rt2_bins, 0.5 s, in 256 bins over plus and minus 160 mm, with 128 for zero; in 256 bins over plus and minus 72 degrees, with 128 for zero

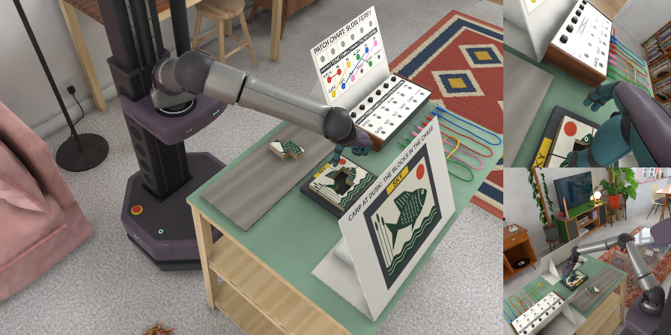R 608 177 819, -3 0 -100, 15 99 -1, 71, tips 15 3 125, 24 90 125, 6 90 125, -10 41 61, -22 39 56. Base. Camera 955 -614 1725, -43 48 -76, 74 68 1

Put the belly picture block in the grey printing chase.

0 80 113 126 128 127 66 65 128 128 128 128 128 128 128 128 128 128 128 131 128 128 130 128 128 128
